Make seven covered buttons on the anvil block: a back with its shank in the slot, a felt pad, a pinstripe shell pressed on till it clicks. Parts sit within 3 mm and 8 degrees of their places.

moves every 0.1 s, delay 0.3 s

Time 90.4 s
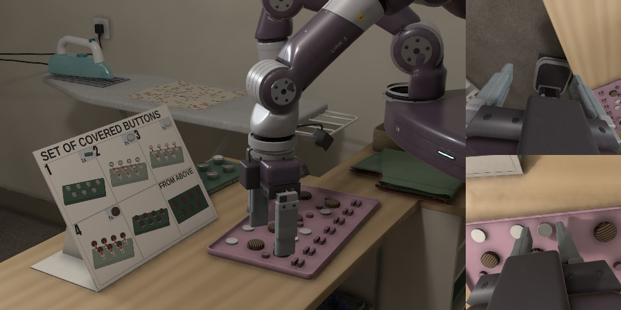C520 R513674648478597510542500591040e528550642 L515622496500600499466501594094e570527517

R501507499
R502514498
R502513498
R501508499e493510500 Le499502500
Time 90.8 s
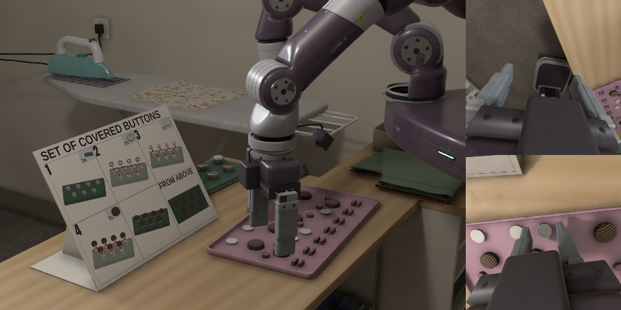C520 R513675649478597510542500591040e527551642 L515622496500600499466500594094e570527517

R501505500
hold
R501500500
hold
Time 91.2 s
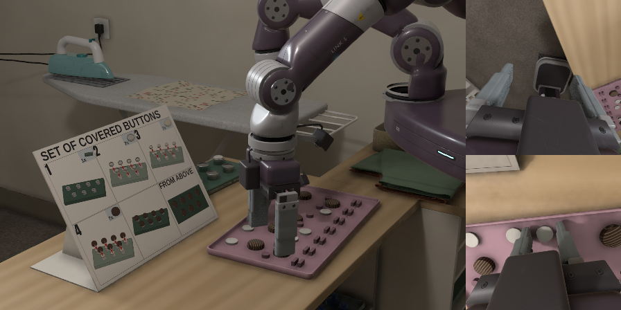C520 R513680648478597510542500591040e525555642 L515622497500600499466501594094e570527517

R501499500500500500497
R501499500500500500496
R501499500500500500497
hold
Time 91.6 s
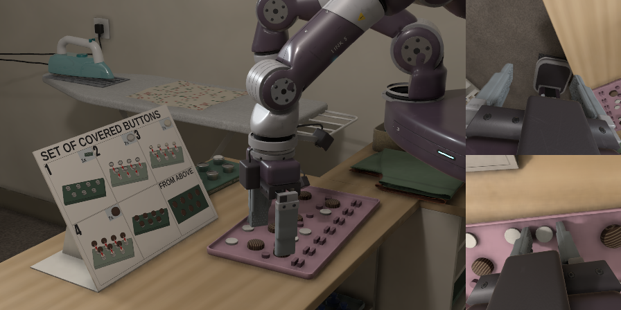C520 R513680648478597510542500591038e525557642 L515622497500600499466501594094e570527517

R501499500500500500497
hold
R500499500500500500497
hold
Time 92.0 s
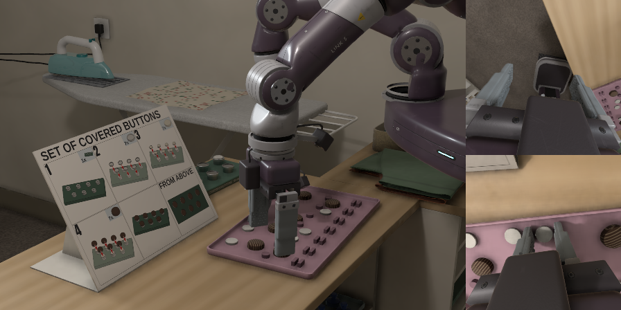C520 R513681648478597510542500591031e525556642 L515622497500600499466501594094e570527517

R501499500500500500497
hold
hold
hold
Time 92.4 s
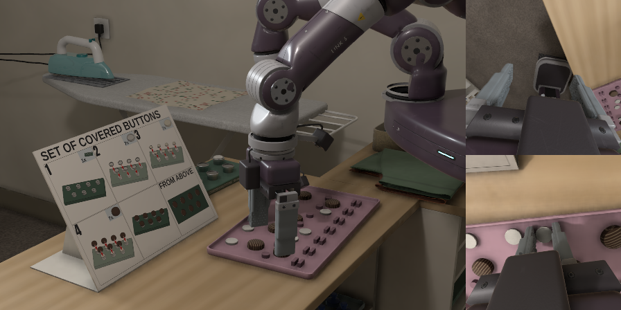C520 R513680648478597510542500591028e525556642 L515622497500600499466501594094e570527517

R501493499
R501483499
R499473503
R496467510500501501500
R490466521500502501500
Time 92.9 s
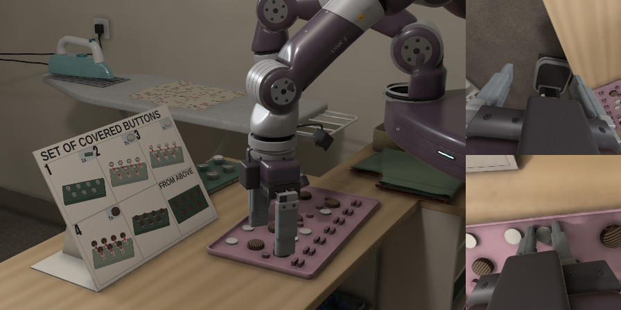C520 R513680648478597510542500591027e525556642 L515622497500600499466501594094e570527517

R484468533499503500500
R479473542499504500500
R477479547500504500500
R477484549501504500500
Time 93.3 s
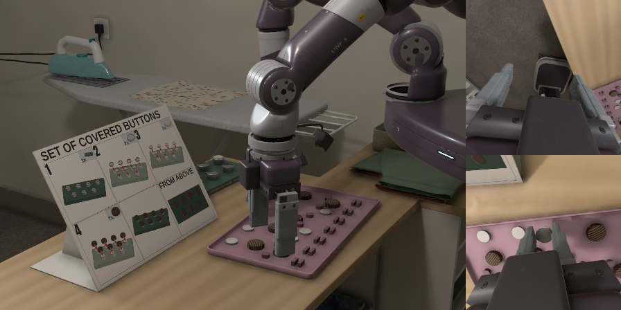C520 R510666654478597510543501590027e531541647 L516622496500600500466500594094e570527517

R477487551501504500500
R477490552501503499500
R478493553501503500500
R478495552502504500500
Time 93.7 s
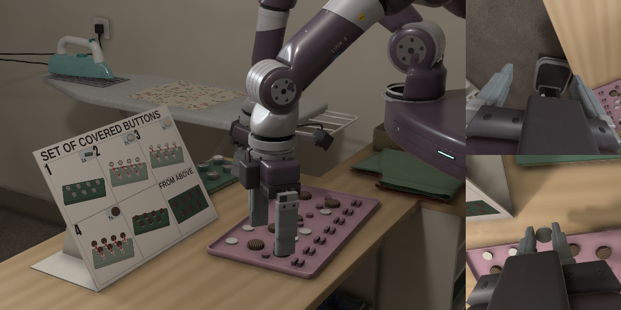C520 R502658671478597510548501588027e534537655 L515622497500600499466500594094e570527517

R478497551502504500500
R477499551501504500500
R477501551501504500500
R478503548501504501500
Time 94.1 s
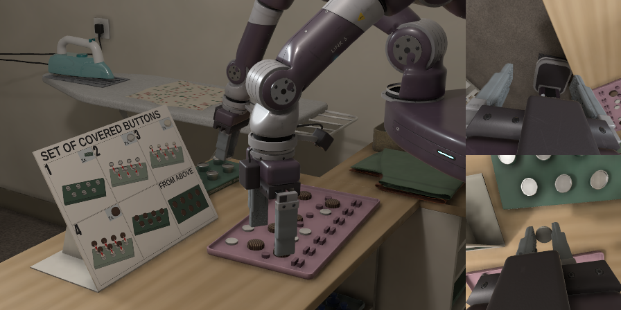C520 R492655693480597512552500586027e536542665 L515622497500600499466501594094e570527517

R480506543501504501500
R484509536501503501500
R488512527501503501500
R493513516
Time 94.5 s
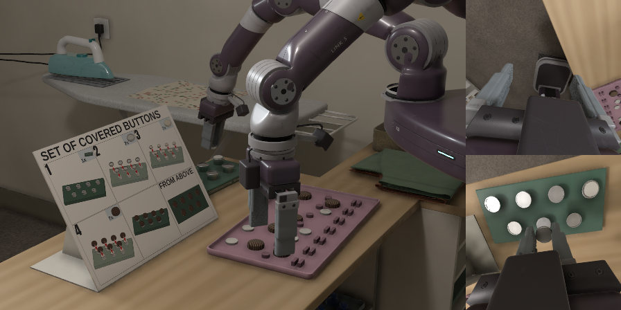C520 R483655715481597513556500583027e535555674 L515622497500600499466501594094e570527517

R497513506
R500510501
R501506499
R500502499
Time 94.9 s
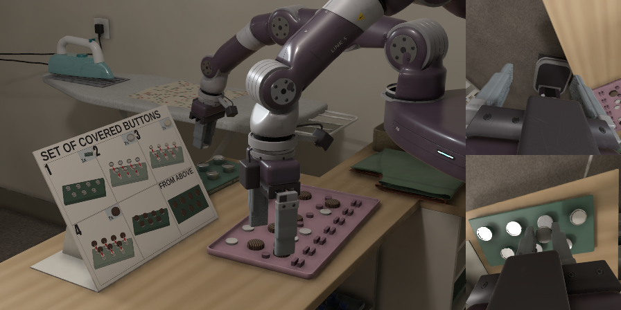C520 R477660727481597514559500580027e534573678 L515622497500600499466501594094e570527517

hold
hold
R502499499
hold
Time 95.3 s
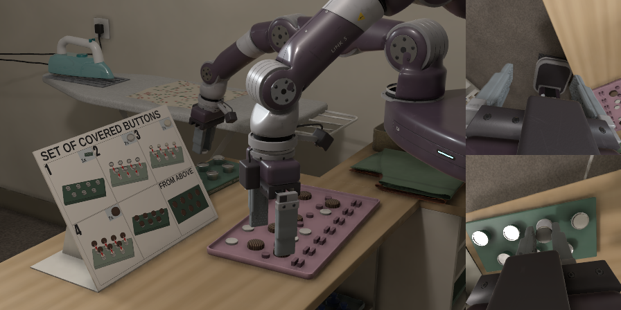C520 R477663727481597514560500580027e534577678 L515622497500600499466501594094e570527517

hold
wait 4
R502504499
R501509499
R501512500
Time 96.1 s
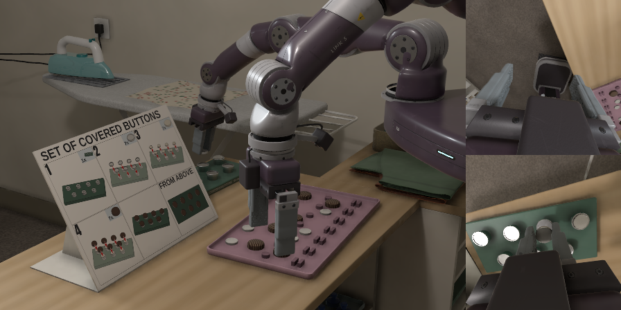C520 R477663727481597515560500580027e534577678 L515622497500600499466501594094e570527517

R501512500
R502511500
R501508499
R501505499
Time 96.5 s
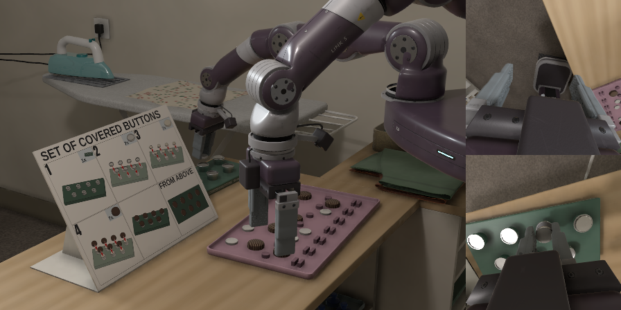C520 R477668727481597514560500580027e534581678 L515622497500600499466501594094e570527517

R501503499
R502502500
R502500500500500501513
hold
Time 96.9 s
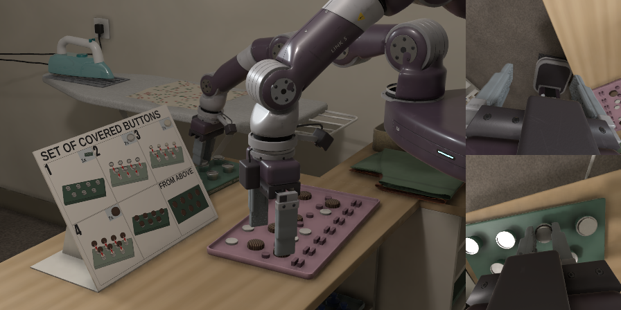C520 R477671727481597514560500580027e535586677 L515622497500600499466501594094e570527517

R501498499500500500500
hold
hold
hold
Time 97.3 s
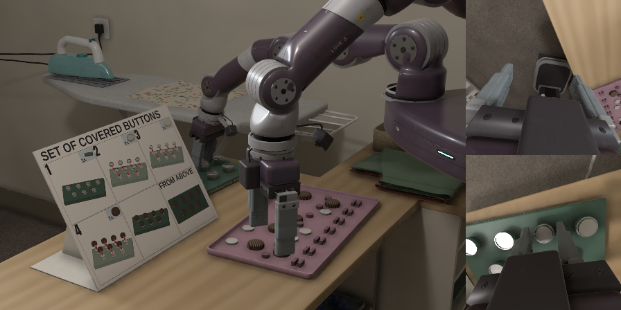C520 R477672728480597514560500580040e535587678 L515622497500600499466501594094e570527517

R502488499
R503478498500500500497
R511474491
R523477481500501500500
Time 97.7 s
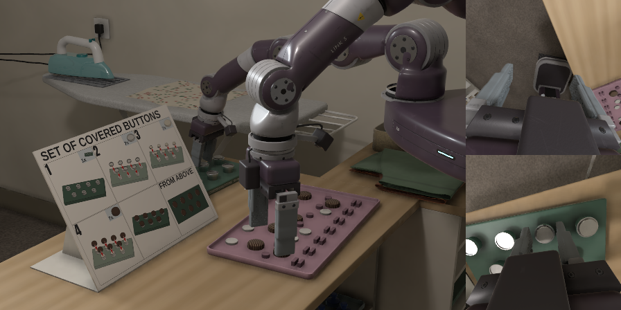C520 R477672727481597514560500580040e535588677 L515622497500600499466501594094e570527517

R534481472
R542486466500501499500
R545491464500501499500
R545493464499502499500
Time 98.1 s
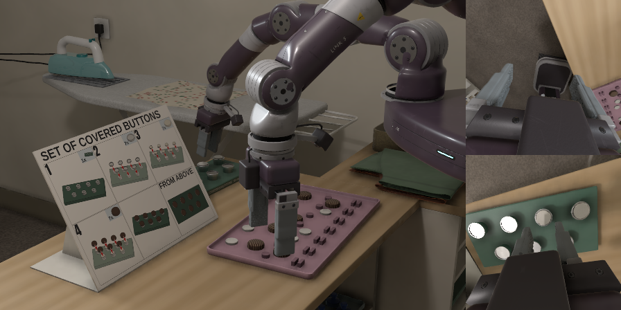C520 R483663722480597515560500580037e535569678 L515622497500600499466501594094e570527517

R545496464
R545497464499501499500
R545498464499501499500e508479493 Le500502500
R545499464499502500500e507483494
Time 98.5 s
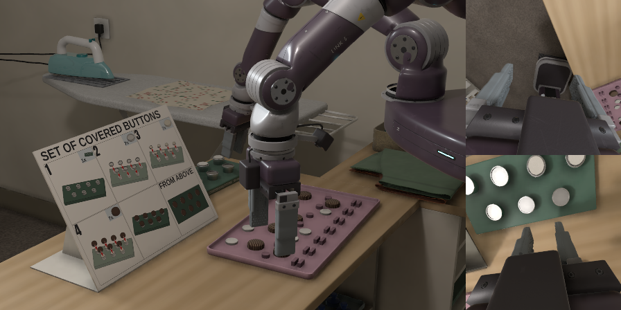C520 R501659707481597516562499578037e539548674 L515622497500600499466501594094e570527517

R545501464
R545502464499501500500
R545503464499501499500
R544504464
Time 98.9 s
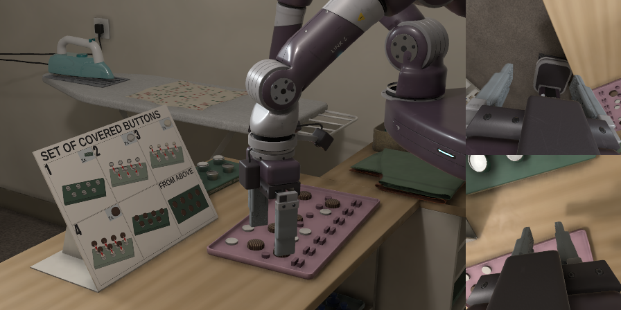C520 R519659692481597516564500577037e544539670 L515622497500600499466501594094e570527517

R544507464499501500500
R543509465499502500500
R540511467500502500500
R535513472
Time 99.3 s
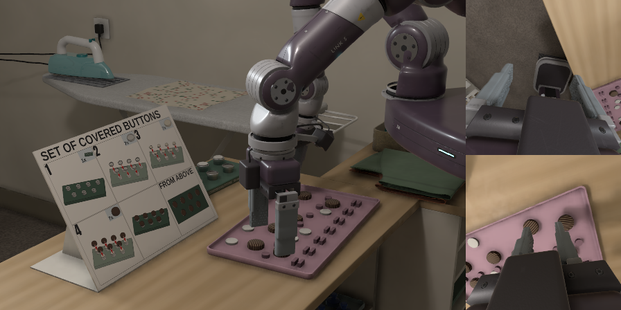C520 R537661677482597516564500576037e546537668 L515622497500600499466501594094e570527517

R527516479500501500500e494529504
R518518486e493530506
R510516493
R504512497
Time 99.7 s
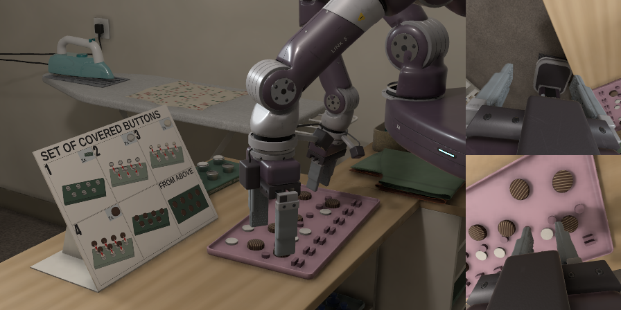C520 R552667664482597516566500575037e546545668 L515622496500600499466501594094e570527517

R501508499
R501504499
R501501500
hold
